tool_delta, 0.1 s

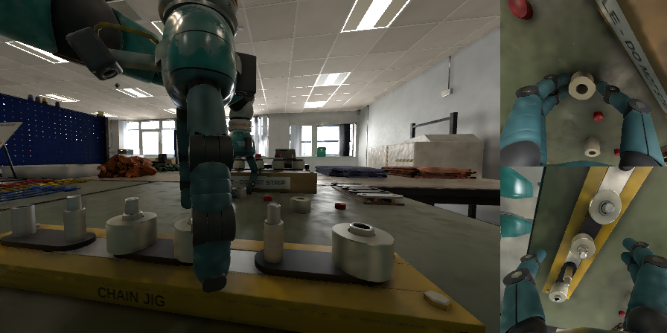R -41 44 148, -1 100 1, -33 -1 94, 116, tips 0 -67 146, 12 65 147, -12 66 147. L -27 81 459, -1 100 1, 81 0 59, 38, tips 0 28 146, 12 -27 147, -12 -27 147. Base. Camera 101, 0 5 100, 100 0 0

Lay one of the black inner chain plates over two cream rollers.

R475511469500500493485t500508500i500493500m500493500 L500500500500500500480t500494500i500506500m500506500 B500500500
